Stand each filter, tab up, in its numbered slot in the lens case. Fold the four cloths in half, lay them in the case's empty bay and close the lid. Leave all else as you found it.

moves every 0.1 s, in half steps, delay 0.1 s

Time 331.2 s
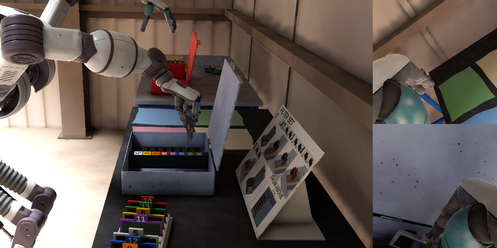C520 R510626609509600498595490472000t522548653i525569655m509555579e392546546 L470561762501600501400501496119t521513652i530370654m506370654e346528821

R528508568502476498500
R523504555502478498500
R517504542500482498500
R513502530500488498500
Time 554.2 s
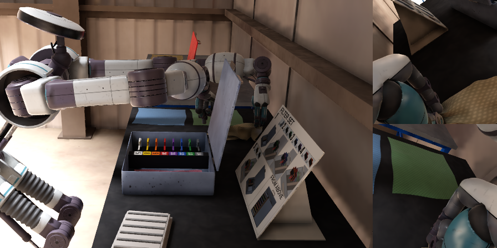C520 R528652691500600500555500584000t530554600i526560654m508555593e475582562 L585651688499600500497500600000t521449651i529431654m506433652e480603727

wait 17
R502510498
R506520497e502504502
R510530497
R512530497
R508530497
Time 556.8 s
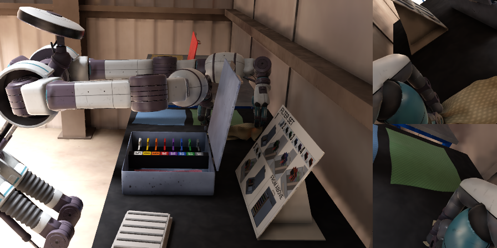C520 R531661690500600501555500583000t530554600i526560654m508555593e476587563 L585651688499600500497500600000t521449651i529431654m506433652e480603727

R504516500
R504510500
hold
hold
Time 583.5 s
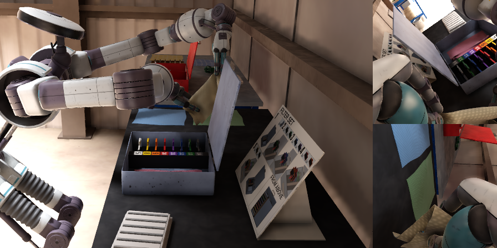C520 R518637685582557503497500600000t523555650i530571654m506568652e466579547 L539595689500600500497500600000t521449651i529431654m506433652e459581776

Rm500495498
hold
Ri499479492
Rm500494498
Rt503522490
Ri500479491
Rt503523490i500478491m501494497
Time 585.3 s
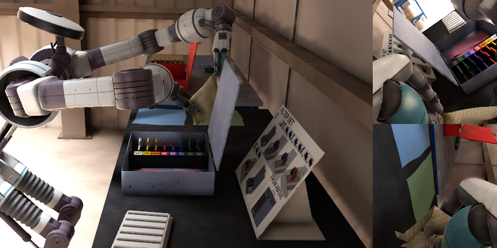C520 R518637685582558502497500600000t521554650i527571655m506567652e466579546 L539595689500600500497500600000t521449651i529431654m506433652e459581776

R456494497500500514500e490470499 L474508497
R454492498500500516500e490470499 L472506499
R454492498498500518500 L474508497
R454488498498500520500 L478508497
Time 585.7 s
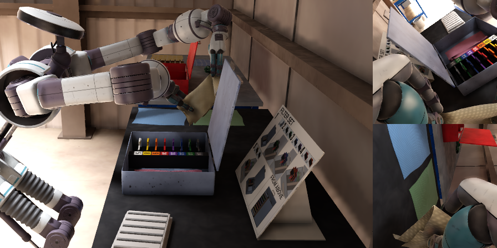C520 R509636685576565503497500600000t521554650i527571655m506567652e464573546 L534596689500600500496500600000t521449651i529431654m506433652e456582780

R452488498499500522500 L476510497
R452484496499500522500 L474508497
R450482496499500524500e482458498 L474506497
R450478498497500524500 L476506497
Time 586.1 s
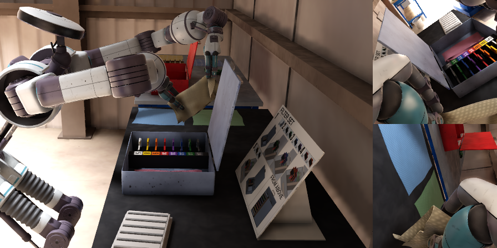C520 R500634684567575502497500600000t521554650i527571655m506567652e462569545 L529598688500600500496500600000t521449651i529431654m506433652e455583783

R452478498497500526500 L476508497
R454478496499500526500e491490493 L476508495
R456474495499500526500e497510490 L476508495
R457474493499500528500e499512492 L477508493
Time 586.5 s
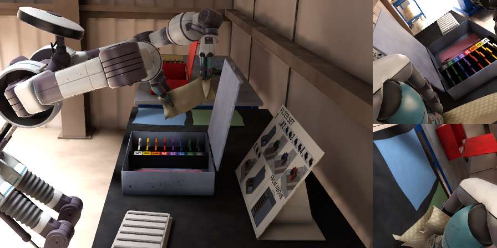C520 R487629684551586502497500600000t521554650i527571655m506567652e459563544 L524600687500600500496500600000t521449651i529431654m506433652e452585786

R459474493499500528500e495500493 L477508493
R461474493499500526500e493494495 L477508493
R463472493497500526500e495494495 L477508491
R467472492497500526500e495496493 L477508489
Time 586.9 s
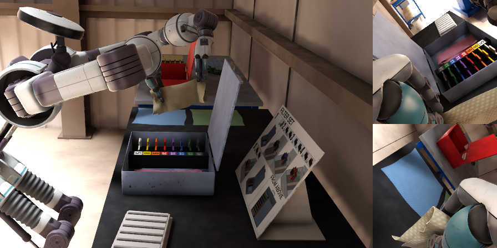C520 R478624683534594502496499600000t521554650i527571655m506567652e458562543 L519601686500600500496500600000t521449651i529431654m506433652e451585788

R471474488499500524500 L479508487e493498507
R473474487499502522500 L480508485e496494503
R474474483497502522500 L482506484
R478476481497500522500 L482508482
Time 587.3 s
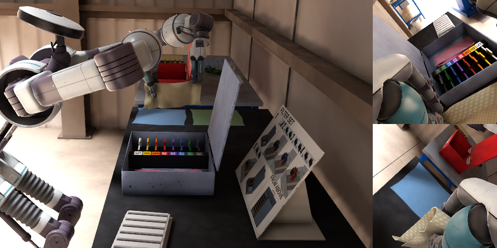C520 R471618680518598501497500600000t521554650i527571655m506567652e456562540 L514603683500600500496500600000t521449651i529431654m506433652e450585789

R484478480500500520500 L489504478
R489480478500500518500 L491504475
R489482471498500516500 L492504469
R490484463498500514500 L492504463
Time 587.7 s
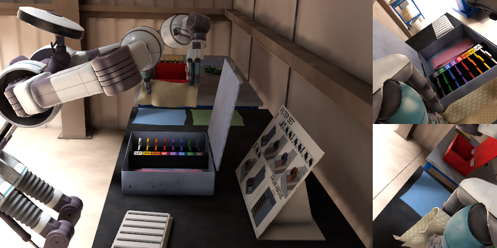C520 R467614677506600501497500600000t521554650i527571655m506567652e455565538 L512604679500600500496500600000t521449651i529431654m506433652e450585788

R496490453 L496502451e519490474
R499496443e467516454 L499502441e526488469
R502500438e462516449 L502500438e529488463
R504500438e462518449 L502498438e527490459
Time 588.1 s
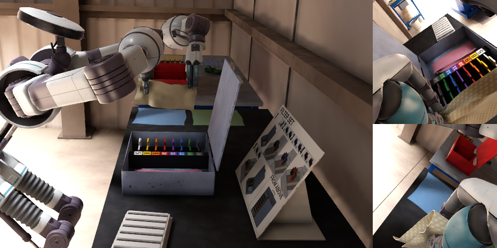C520 R465612665500600500497500600000t521554650i527571655m506567652e449569527 L511605668500600500496500600000t521449651i529431654m506433652e456583781

R503502440e463522453 L503500440e529490461
R503500440e461522453 L503502440e527490459
R504500438e459522455 L504502436e528490455
R504500434e457524454 L502500434e528492453
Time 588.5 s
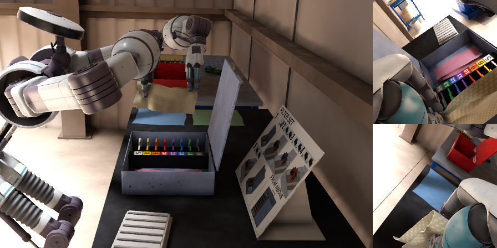C520 R466612654500600501497500600000t521554650i527571655m506567652e442573520 L511604656500600500496500600000t521449651i529431654m506433652e460581775

R504500430e453526454 L502500430e530492449
R503502426e449526454 L503500426e527488445
R503502426e447526455 L505502424e527488441
R505500424e447526457 L505500424e526490439
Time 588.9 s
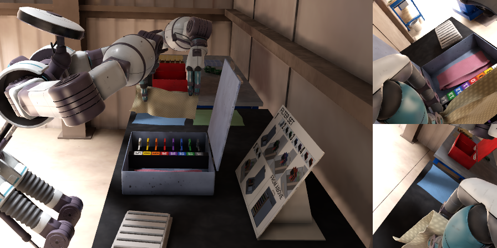C520 R467612637500600500497500600000t521554650i527571655m506567652e429580507 L512605640500600500496500600000t521449651i529431654m506433652e467579761

R505500424e446526461 L503502424e526490439
R505500426500500502500e446524463 L503502424e521488440
R505502426e446524465 L503502426
R505500426e449524470 L505500426
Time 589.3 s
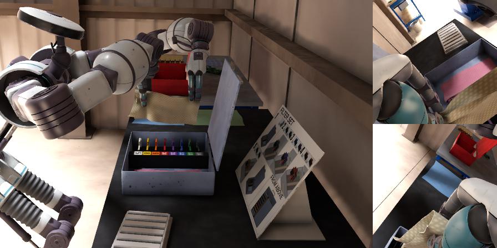C520 R467612622500600501497499600000t521554650i527571655m506567652e417585499 L513605624500600500496500600000t521449651i529431654m506433652e472577747

R505500426e451522474 L505500424
R505500426e451518476 L505500424
R505502424 L503502424
R505500424 L503502424
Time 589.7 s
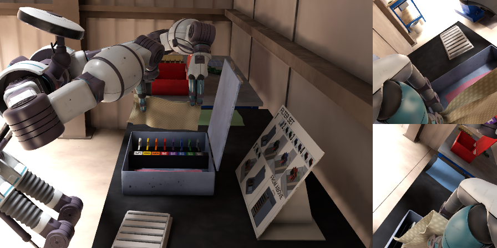C520 R468613606500600501497499600000t521554650i527571655m506567652e406590494 L514605608500600500496500600000t521449651i529431654m506433652e475575733

R505502426 L505504424
R505502426 L505502426e506490432
R505500426 L505500426
R505500426 L503500424
